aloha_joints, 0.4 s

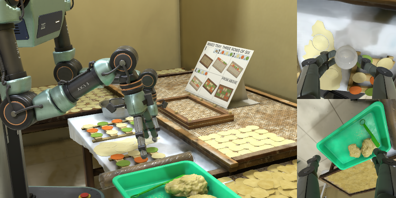R joints 3 6 117 7 -108 -87, 452 -260 229, 20 0 -98, 0 100 0, 126, tips 0 -75 146, 12 74 147, -12 74 147. L joints -2 2 91 1 -90 124, 400 250 56, -1 1 -100, 56 -83 -2, 49, tips 0 33 145, 12 -32 147, -12 -33 146. Torso joints 497. Base. Camera 595 -1328 653, -12 96 -27, 99 11 -5
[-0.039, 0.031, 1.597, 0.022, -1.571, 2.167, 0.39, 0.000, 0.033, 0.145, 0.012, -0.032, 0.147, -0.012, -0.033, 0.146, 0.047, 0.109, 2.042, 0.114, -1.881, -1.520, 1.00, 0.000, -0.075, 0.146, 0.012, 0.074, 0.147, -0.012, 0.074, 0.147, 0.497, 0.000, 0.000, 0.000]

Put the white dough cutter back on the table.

[0.202, 0.042, 1.270, 0.031, -1.481, 2.154, 0.27, 0.000, 0.012, 0.138, 0.012, -0.014, 0.143, -0.012, -0.015, 0.143, 0.045, 0.109, 2.044, 0.114, -1.881, -1.519, 1.00, 0.000, -0.075, 0.146, 0.012, 0.074, 0.147, -0.012, 0.074, 0.147, 0.497, 0.000, 0.000, -0.001]
